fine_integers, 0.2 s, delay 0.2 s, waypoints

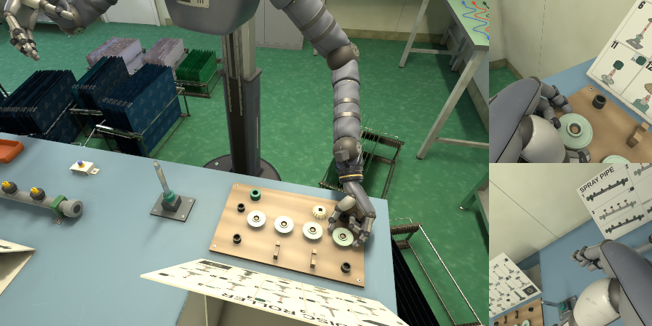R 510 -100 436, -1 90 -44, 93 -15 -33, 96, tips 15 -12 123, 21 106 124, 4 106 125, -13 107 122, -28 104 102. L 414 626 18, 74 -15 -66, -20 -98 0, 34, tips 15 -13 124, 16 -80 125, 6 -43 75, -10 -40 66, -21 -39 60. Base. Camera 840 617 676, -57 -38 -73, -51 86 -4
51004,-9983,43590,-17326,-11971,-7380,9600,1493,-1205,12306,2112,10567,12423,394,10634,12532,-1255,10670,12162,-2815,10437,10222,41430,62618,1797,27713,-2720,12647,3363,1539,-1286,12385,1558,-7981,12511,569,-4318,7454,-964,-4038,6572,-2102,-3911,5995,0,0,0

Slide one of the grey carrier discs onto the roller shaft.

51028,-9976,43616,-17326,-11972,-7382,9600,1492,-1200,12307,2112,10562,12425,393,10631,12533,-1256,10666,12164,-2816,10434,10224,41466,62630,1623,27723,-2715,12643,1718,1547,-1870,12392,1557,-7299,12517,669,-4318,7354,-966,-4037,6570,-2173,-3891,5925,13,1,0
